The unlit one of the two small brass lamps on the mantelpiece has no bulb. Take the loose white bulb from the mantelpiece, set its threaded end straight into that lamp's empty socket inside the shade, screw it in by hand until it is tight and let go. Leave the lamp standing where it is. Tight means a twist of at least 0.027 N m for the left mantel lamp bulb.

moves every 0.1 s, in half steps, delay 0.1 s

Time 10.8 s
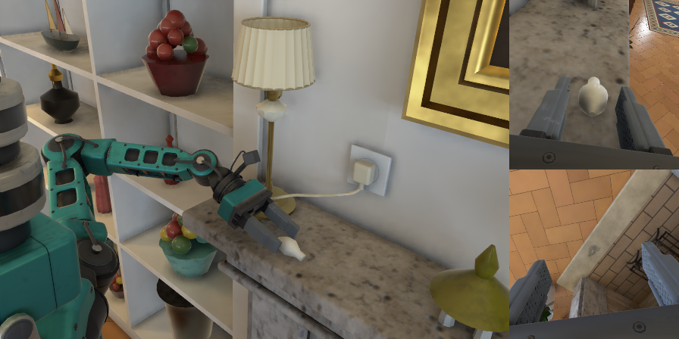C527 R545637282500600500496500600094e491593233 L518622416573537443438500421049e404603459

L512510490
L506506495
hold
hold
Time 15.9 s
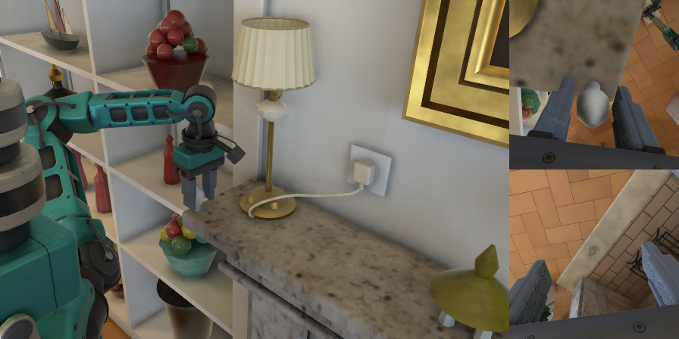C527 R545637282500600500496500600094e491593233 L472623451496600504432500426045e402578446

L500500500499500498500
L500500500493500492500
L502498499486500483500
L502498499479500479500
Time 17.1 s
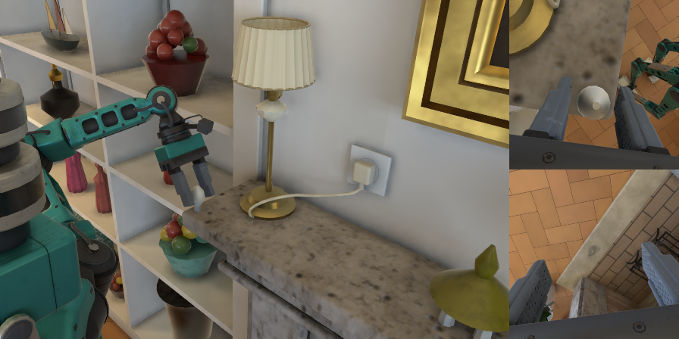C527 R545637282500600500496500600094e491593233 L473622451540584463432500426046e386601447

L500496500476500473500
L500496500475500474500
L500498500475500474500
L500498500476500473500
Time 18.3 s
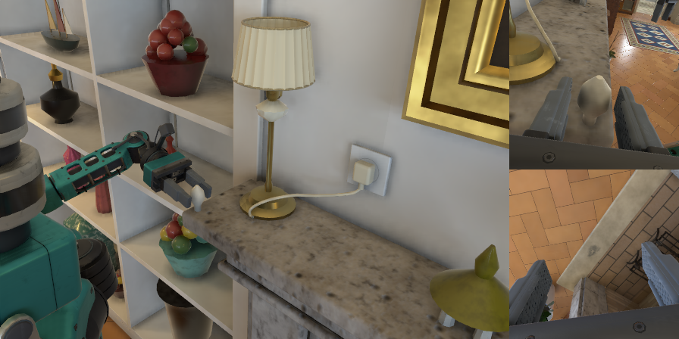C527 R545637282500600500496500600094e491593233 L473620451573518434433500426046e378628443

L500498500475500474500
L498498501476500473500
L498498501476500473500
L498498501475500474500
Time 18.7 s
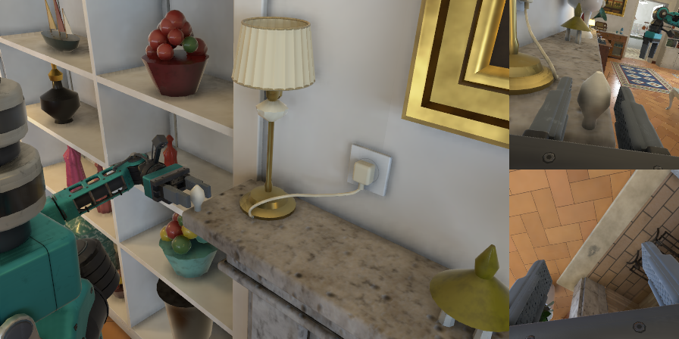C527 R545637282500600500496500600094e491593233 L473620451574490433433500426046e378638441

L498498501475500474500
L498498501476500473500
L498498501476500473500
L499500498475500474500e508530488
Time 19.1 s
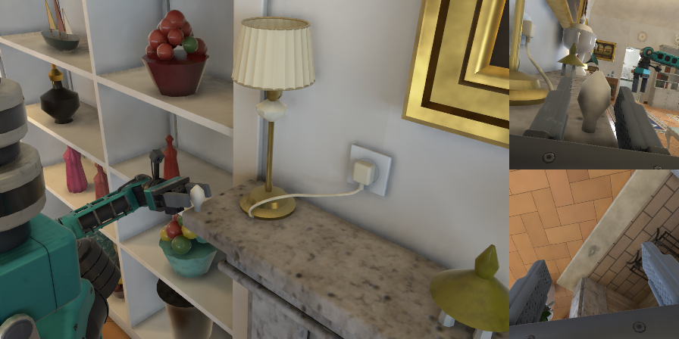C527 R545637282500600500496500600094e491593233 L472619452569463437433500426046e380649438

L499500498475500474500e502508496
L498500501480500477500e501500502
L500500503486500483500e503498503
L498498501492500491500
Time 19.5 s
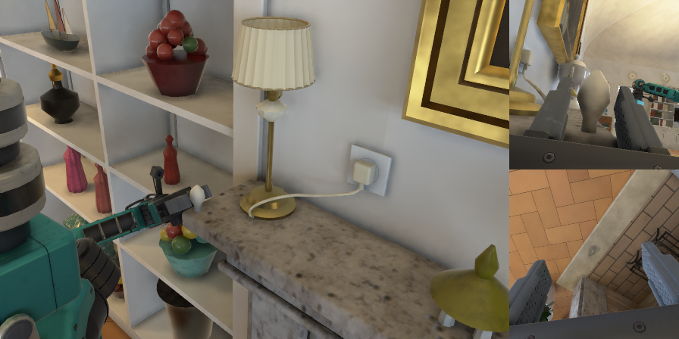C527 R545637282500600500496500600094e491593233 L472619452560441445433500426046e381653436

L500500500497500497500
hold
hold
L502502499500500500483
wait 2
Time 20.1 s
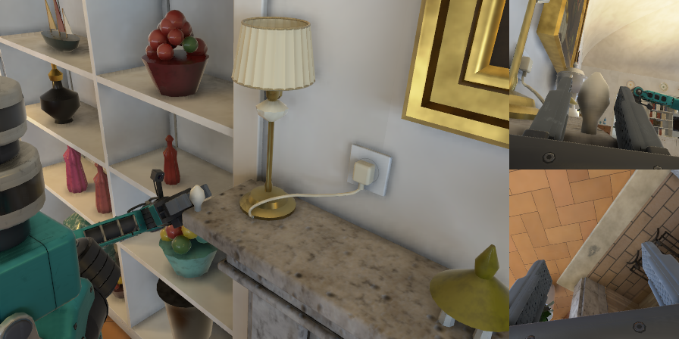C527 R545637282500600500496500600094e491593233 L472619452558438447432500426046e381653436

hold
hold
hold
L503500500
L503492500501498502496e497488505
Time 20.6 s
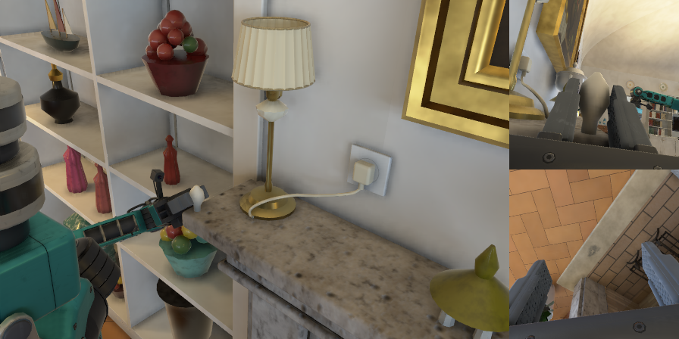C527 R545637282500600500496500600094e491593233 L472619452558438447432500426032e381653436

L503478500e495478510
L503456500e496478511
L506438500e499480511
L513428500503494503500
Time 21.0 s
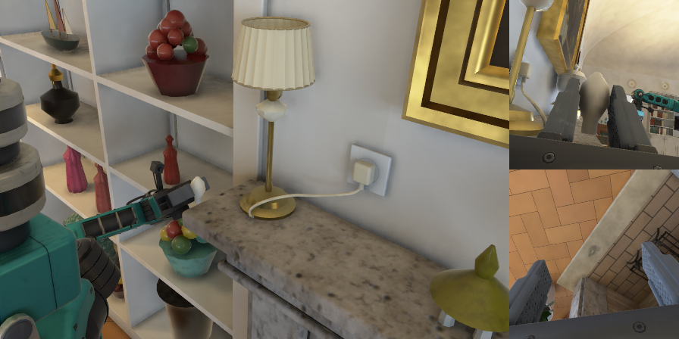C527 R545637282500600500496500600094e491593233 L473612452559439447433500426032e380650438

L517424498507486508500
L521432500509476511500
L523444502509470513500
L522450504507466515500
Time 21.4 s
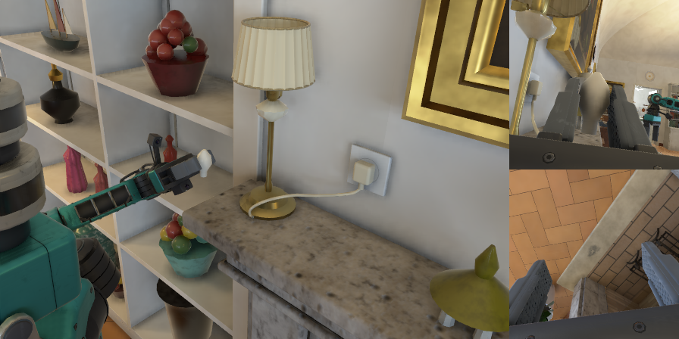C527 R545637282500600500496500600094e491593233 L477596452569446452443500418032e379644439

L522452504505464512500
L521454506502464506500
L522456507501464502500
L521458509500462497500
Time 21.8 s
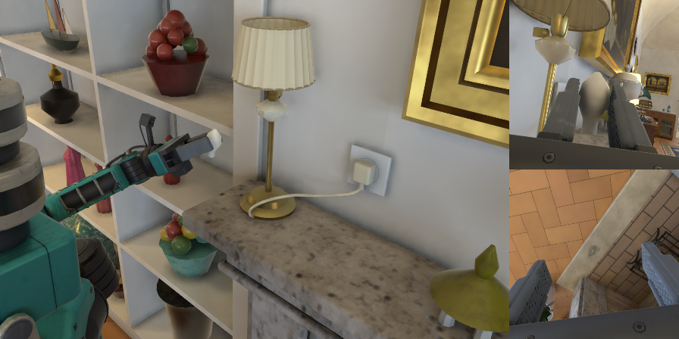C527 R545637282500600500496500600094e491593233 L482586453583453471467500406032e375638437

L521458509498462491500
L519460507497464487500
L519462507497466484500
L518464508499468480500
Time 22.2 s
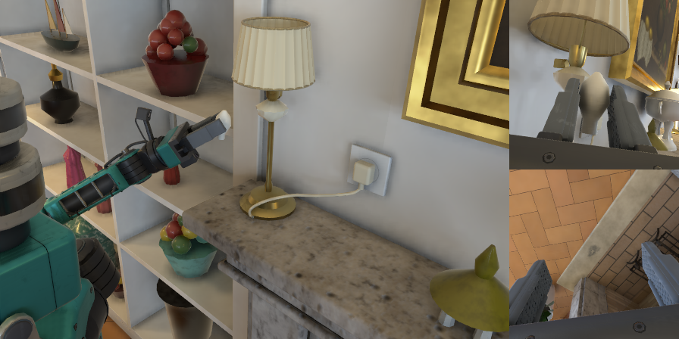C527 R545637282500600500496500600094e491593233 L486577454585447495494500400032e377641439

L517466507502472477500
L514470507503476476500
L511474504502480477500
L508478501503486482500
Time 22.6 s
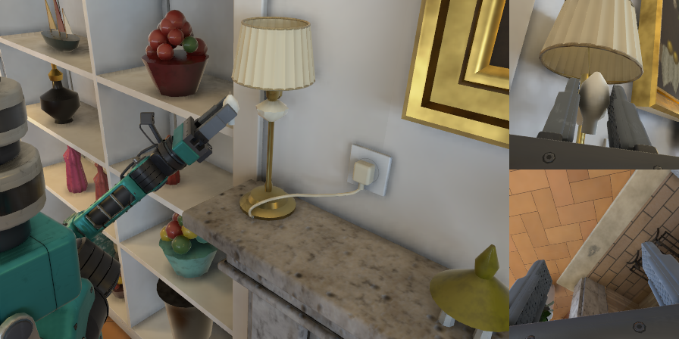C527 R545637282500600500496500600094e491593233 L490570456573433511515500401032e393655446

L506484500504492486500
hold
hold
L500500500
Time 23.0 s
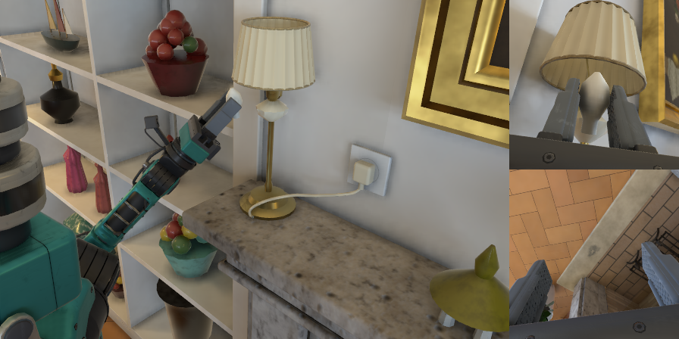C527 R545637282500600500496500600094e491593233 L491567456567427513520501402032e405662448

L500500500499500498500
hold
hold
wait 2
Le484486503
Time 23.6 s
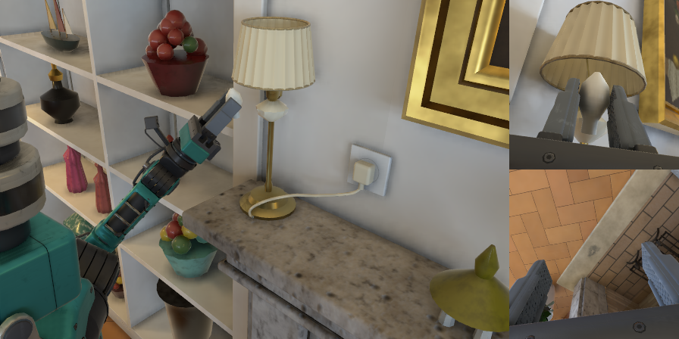C527 R545637282500600500496500600094e491593233 L491567456567427514520500402032e406663448

Le477478504
Le480480504
Le481482503
Le481480503
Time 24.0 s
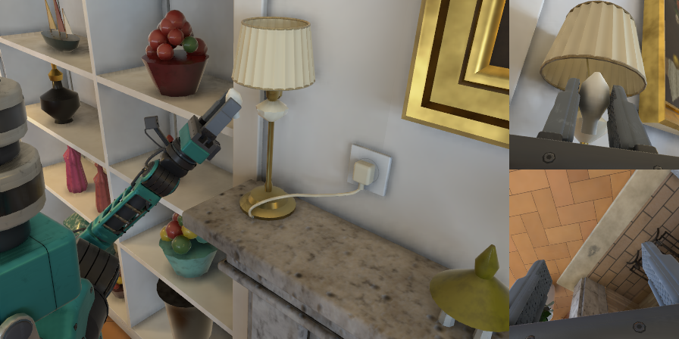C527 R545637282500600500496500600094e491593233 L491567456567427514520500402032e402660449

Le481478503
Le480476501
Le477474501
Le477472501
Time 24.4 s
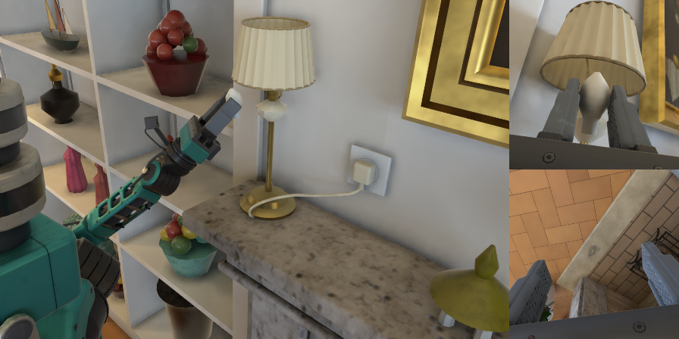C527 R545637282500600500496500600094e491593233 L491567456567427514520500402032e398655449

Le476466502
Le474462501
Le472456501
Le470450499
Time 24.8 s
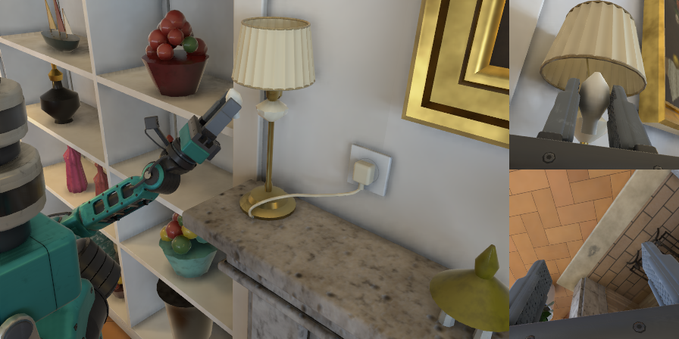C527 R545637282500600500496500600094e491593233 L491567456567427514520500402032e392648449

Le469444498
Le470436496
Le471430494
Le475430492
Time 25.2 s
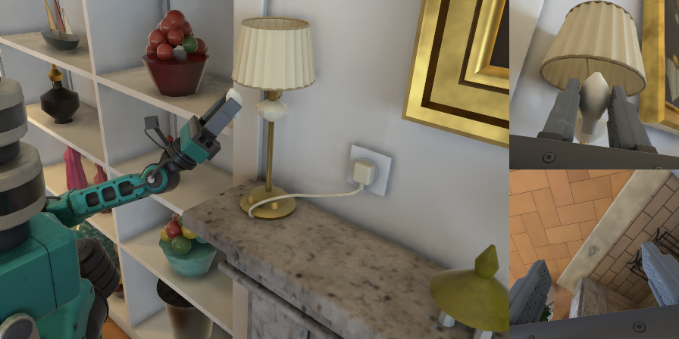C527 R545637282500600500496500600094e491593233 L491567456567427514520500402032e386635449

Le478422490
Le484420487
Le487416485
Le494410481
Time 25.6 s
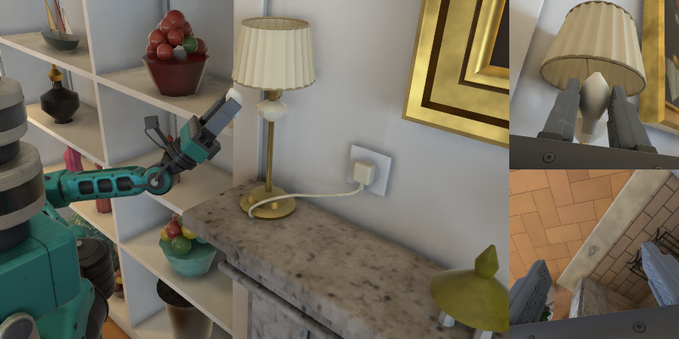C527 R545637282500600500496500600094e491593233 L491567456567427514520500402032e381618447

Le500408479
Le506420479
hold
hold
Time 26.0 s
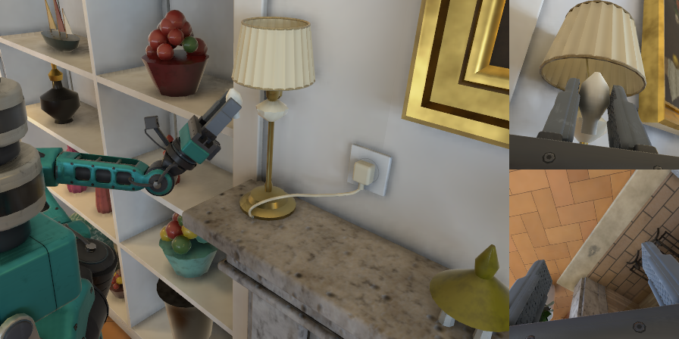C527 R545637282500600500496500600094e491593233 L491567456567427514520500402032e381599442

hold
hold
hold
L506496498502494499500
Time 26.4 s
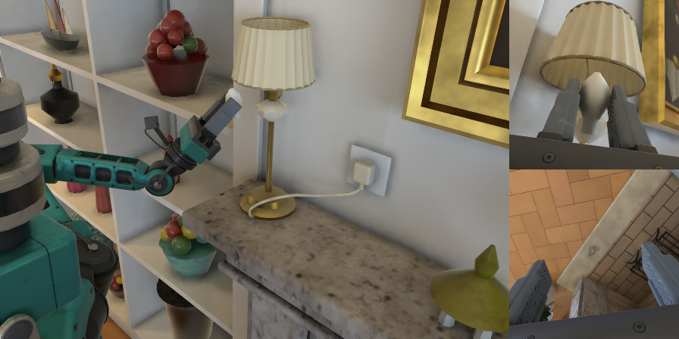C527 R545637282500600500496500600094e491593233 L491567456567427514520500402032e381598442

L513492494503486495500
L519490491504480489500
L522490489504476489500
L519490489502474490500
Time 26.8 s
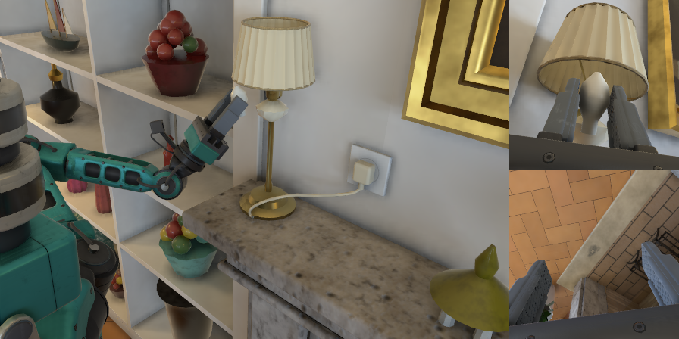C527 R545637282500600500496500600094e491593233 L494565454561423519531501405032e386598446

L518490490503472492500
L516492491505470493500
L513492491503470495500
L512494492503472495500
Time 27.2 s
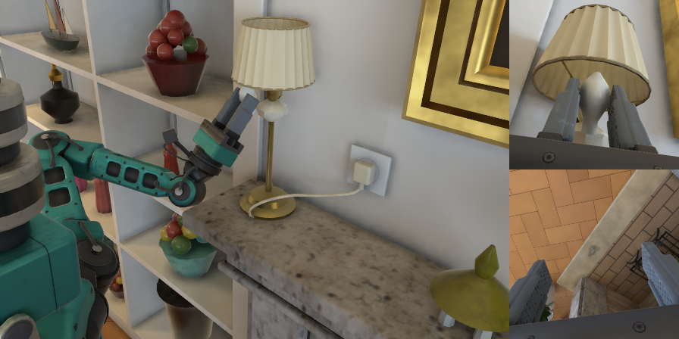C527 R545637282500600500496500600094e491593233 L498563452551419530551501414032e398600455

L512494492503472495500
L512492495503474495500
L510490496506474495500
L510490496509476492500
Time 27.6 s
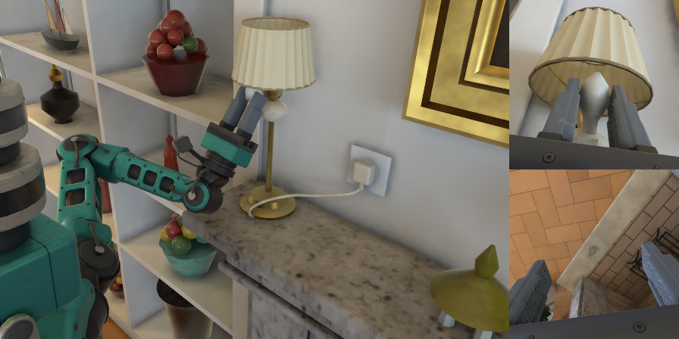C527 R545637282500600500496500600094e491593233 L500561451540416537568500427032e410604461

L510490496509478492500
L510488496509478492500
L507486496511478491500
L507484496513480491500
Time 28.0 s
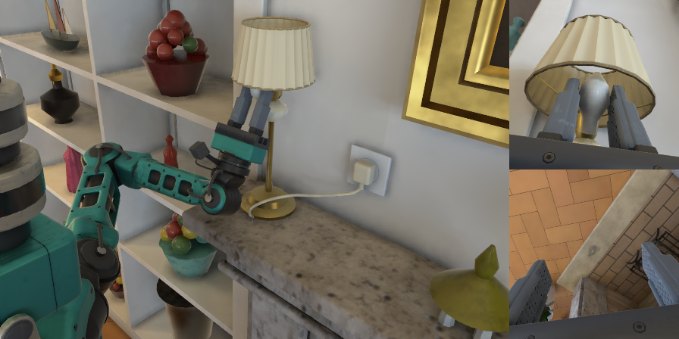C527 R545637282500600500496500600094e491593233 L502559450528412538580500440032e421610465

L507480496515484490500
L505476496518490490500
L502474499518496490500
L502476506507500496500
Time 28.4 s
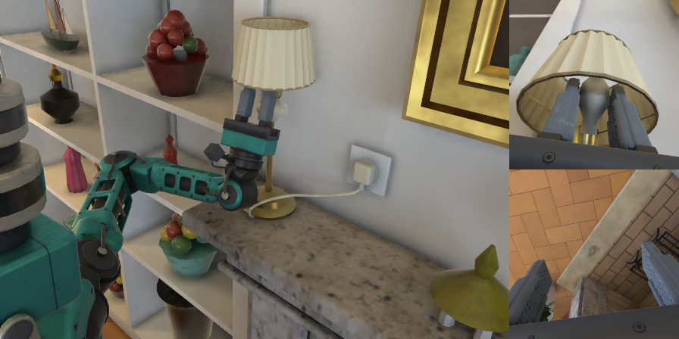C527 R545637282500600500496500600094e491593233 L504554449518406529586500449032e429615467

L505482512497500503500
L506488510488500508500
L506492510481500511500
L506494510478500514500
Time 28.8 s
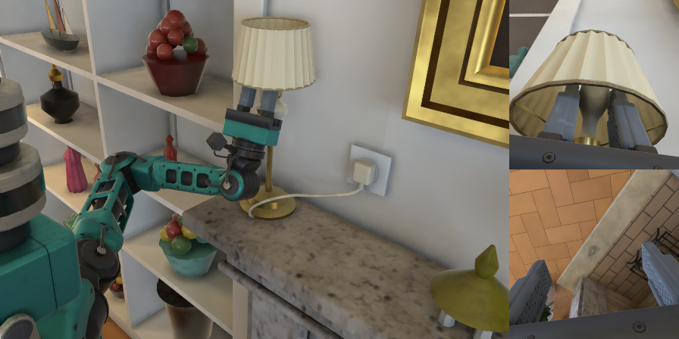C527 R545637282500600500496500600094e491593233 L505551452520408533586500449032e429616467

L506496510478500514500
L508496512478500514500
L510494515476500512500
L512496516476500512500
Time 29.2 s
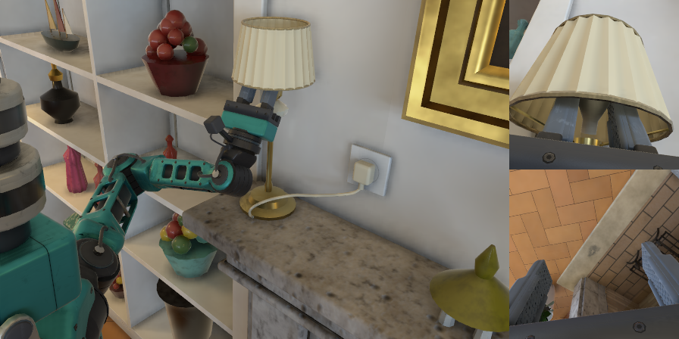C527 R545637282500600500496500600094e491593233 L506549454529417548586501449032e431617467

L510496518478500514500
L509498516478500514500
L506500513479500513500
L506502510482500510500
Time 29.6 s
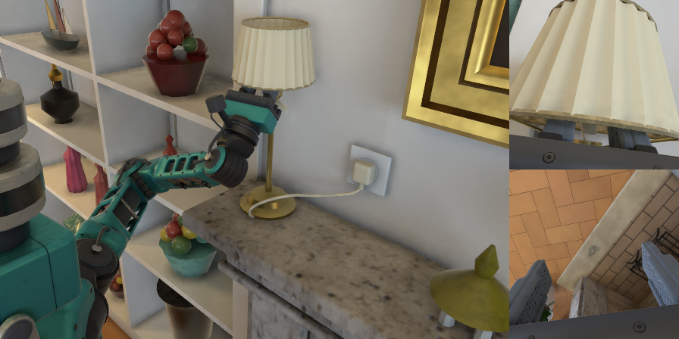C527 R545637282500600500496500600094e491593233 L509549458537430562586500449032e437620467

L504502507485500507500
L501502504491500505500
L501502502
L500502500
